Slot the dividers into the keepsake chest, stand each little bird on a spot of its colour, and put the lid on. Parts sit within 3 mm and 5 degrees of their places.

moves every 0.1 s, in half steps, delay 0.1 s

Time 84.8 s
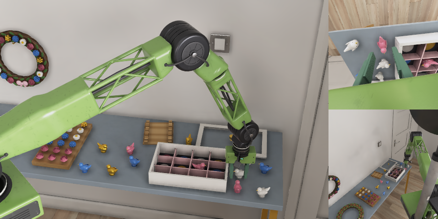C534 R569820593500600500400500503044e513660566

hold
R501510502500502500500
R503524501500504500500
R503544501500506500500
R503556501
R501556502
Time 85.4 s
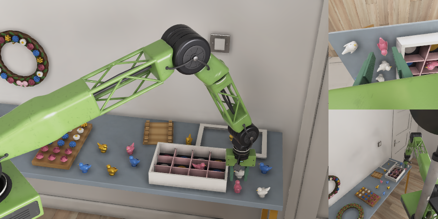C534 R569827593500600500400500507044e515667567

R500548500
R500532500
R500520500499502498475
hold
R500502500500500500500
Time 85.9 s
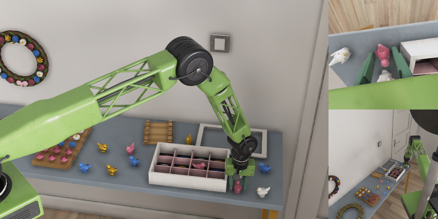C534 R569837594500600500400500507035e516674568

R500500500
hold
hold
R500498500
R500486500
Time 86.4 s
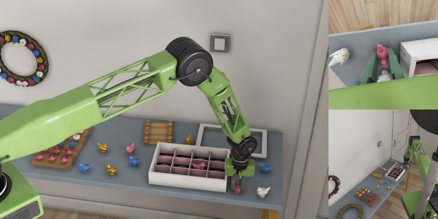C534 R569837594500600500400500507026e516674568

R500468500
R500438500
R498420501500502500500
R487420505500510500500
R471438508500522500500
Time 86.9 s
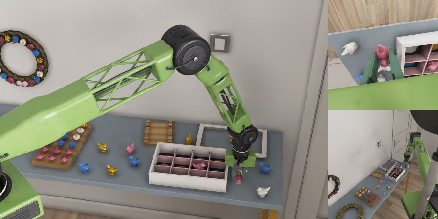C534 R568821594501600500401501510026e512660567

R450466515501542502500
R431486522501558502500
R418498526498568501500
R416498525498572501500
R414500526500572500500
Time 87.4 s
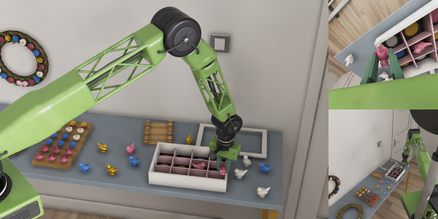C534 R550816599500600500420501560026e504649574

R416500525500572500500
R414500526501572502500
R414500526501572502500
R414500526500572500500
R416500527500572500500
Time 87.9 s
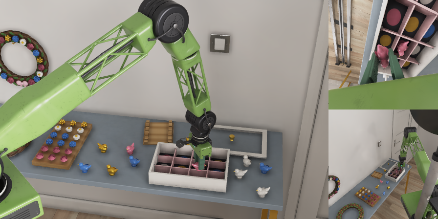C534 R526816606500600500475500597026e495643585

R424498524500566500500
R437500520501556502500
R457508511501536502500
R479514505500518500500
R492512503
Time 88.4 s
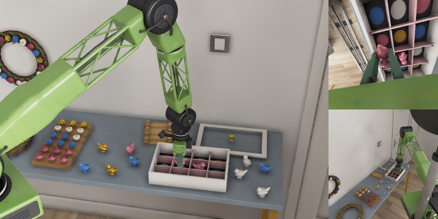C534 R512818610500600500518500598026e489642593

R498504501500502500500
hold
hold
R502512499
R502528499
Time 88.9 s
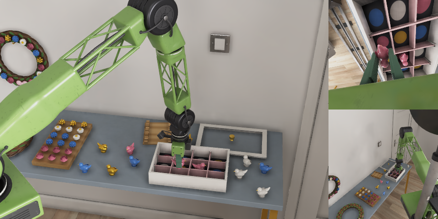C534 R511820610500600500519500598026e489644593

R502544499500502500500
R502552499
R499554498
R500546500
R500534500
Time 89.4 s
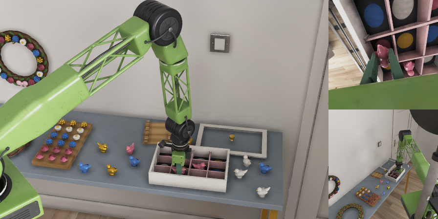C534 R512832610500600500520500598026e493655596

R500522500
R500512500
hold
hold
hold
R499500498500500500510
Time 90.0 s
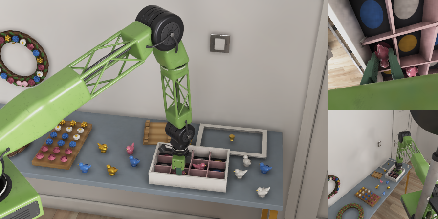C534 R512835610500600500520500598025e494658596

R499500498500500500506
R500500500
hold
R500492500
R500476500
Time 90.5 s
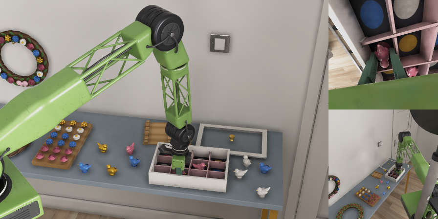C534 R512834610500600500519500598031e494658596

R500452500
R500430500500498500500
R512430504500490500513
R528452507500476500500
R550478515498460501500
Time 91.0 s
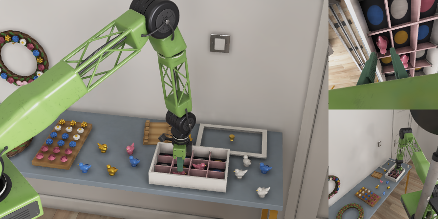C534 R515819611501600500511500599044e491645592

R571492522499442503500
R585498525501428502500
R591502525502424499500
R591502525499424498500
R592500527499424498500
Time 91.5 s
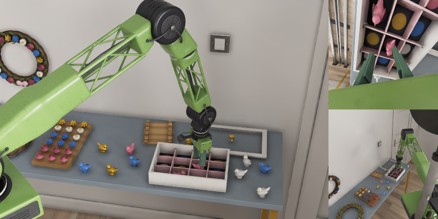C534 R537818617500600500449500586044e496651589

R590500528500424500500
R592502527502424499500
R591500525502424499500
R591502525500424500500
R590500528499424498500
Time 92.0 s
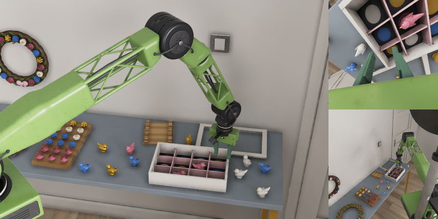C534 R562818625499600500405499531044e503664587

R590502528501424497500
R585500525502428499500
R579502521502436499500
R561506517502450499500
R536510511499470498500
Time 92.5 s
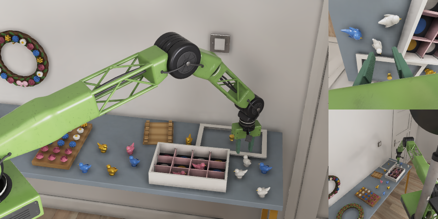C534 R583819632499600500404499470044e508681585

R515510505499486498500
R503506503
R502502499
hold
hold
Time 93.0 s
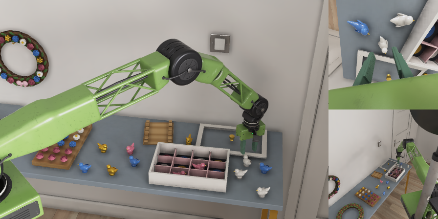C534 R585820632500600500407500465044e509684586

R500510500
R501524502500502500500
R499544503
R498554501
R500556500
R502548499
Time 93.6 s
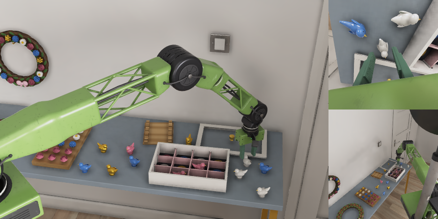C534 R585830633500600500406500465044e510694586

R500534500
R500520500502500499475
R500508500
hold
hold
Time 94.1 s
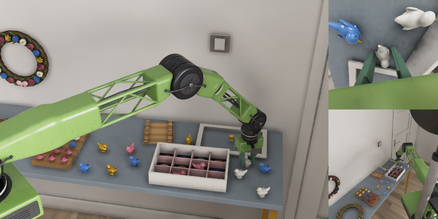C534 R585837633500600500406500465028e510698586

hold
hold
R500498500500500500493
R501486502500500500504
R501466502
R500436500
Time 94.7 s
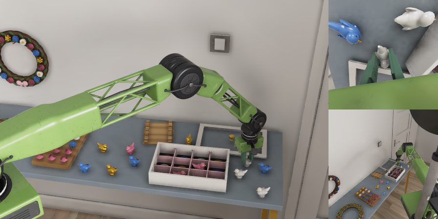C534 R585834633500600500406500465026e510695586

R497416499498504501500
R487420500498516501500
R474440505500530500500
R460466506500550500500
R447486506500566500500
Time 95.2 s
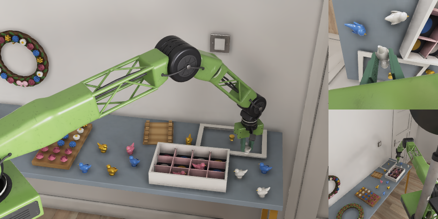C534 R581817633501600500402501481026e506676587

R443500507500572500500
R441500508501574502500
R439500507499574503500
R441500508498574501500
R441498508500574500500
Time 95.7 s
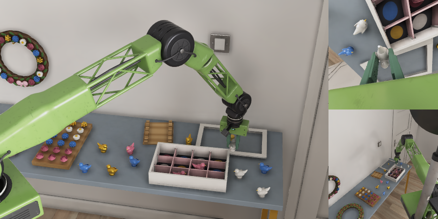C534 R565816635500600500412500548026e500666591

R441500506500574500500
R441500508500574500500
R441500508501574502500
R441500506501574502500
R443500507500574500500
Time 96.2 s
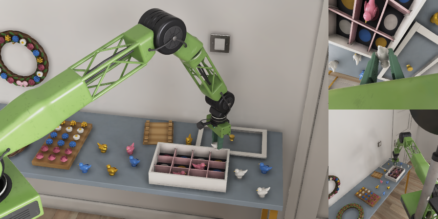C534 R549816636500600500464500593026e494659596

R444498509500570500500
R449500505500564500500
R465508504500544500500
R482514502501524502500
R494510500
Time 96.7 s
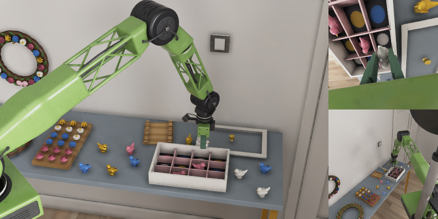C534 R536817638500600500516500599026e490655600

hold
R500500500
hold
hold
hold
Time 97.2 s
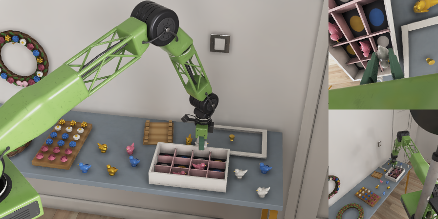C534 R536818638500600500519500598026e490656600

R500512500
R500528500
R500546500
R498554501
R498552501499500498500
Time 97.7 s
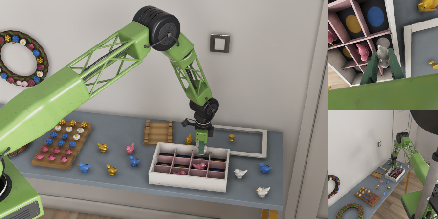C534 R536828638500600500519500598026e492663601

R500546500
R503534501
R500524500
R500510500
hold
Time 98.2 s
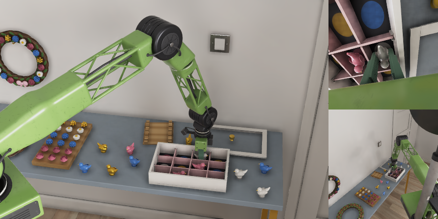C534 R536835638500600500519500598026e493670603

hold
R500500500500500500510
R500500500500500500505
hold
hold
R500498500
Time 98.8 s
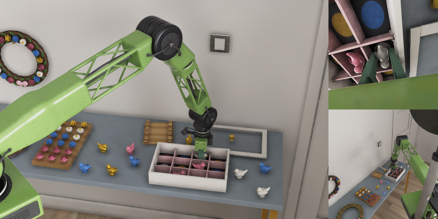C534 R536835638500600500519500598031e493670603

R500484500
R500466500
R500440500
R503426497500500500513
R517438483500496500500
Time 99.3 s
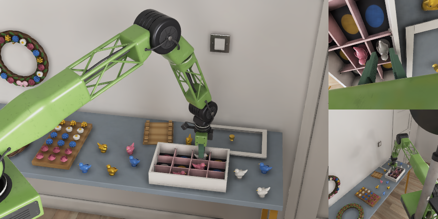C534 R536823638501600500519500598033e491660601

R536466464499492503500
R557488446499488503500
R571496435500484500500
R576500427500484500500
R578502426500484500500
